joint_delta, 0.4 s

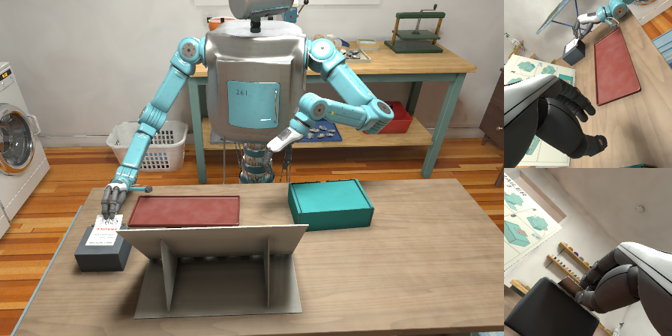R joints 28 33 -23 60 23 31 16, 660 -364 867, 90 14 -41, 41 6 91, 0, tips 15 41 124, 21 55 125, 4 56 125. L joints 57 43 -49 120 64 -75 3, 457 119 946, 3 1 -100, -54 84 -1, 34, tips 15 -22 124, 22 -71 125, 4 -71 125. Torso joints 289. Base. Camera 1395 156 1592, -82 -10 -57, -13 99 0

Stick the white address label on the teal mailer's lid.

R468518559682519346468500t501508497i499494498m500498499 L500500500501500500500499t500500500i500499500m500500500 B500500500
